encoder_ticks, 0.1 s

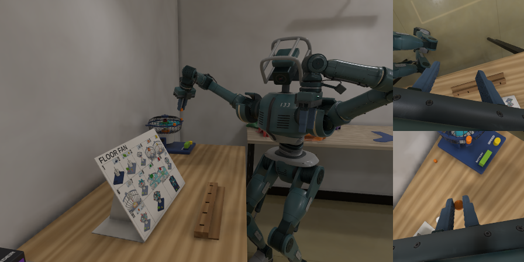R joints 141 54 -121 98 -81 114 -55, 419 -389 329, -2 -42 -91, -100 4 0, 17. L joints 152 59 -125 107 -56 102 142, 368 300 331, 1 -1 -100, 99 16 1, 68. Torso joints 301. Base. Camera 1151 693 507, -60 -77 -23, -79 61 0
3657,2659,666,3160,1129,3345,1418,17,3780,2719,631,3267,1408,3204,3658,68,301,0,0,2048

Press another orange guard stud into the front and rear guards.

3657,2657,666,3159,1129,3345,1418,0,3779,2720,630,3266,1407,3204,3657,68,301,-25,-22,2046
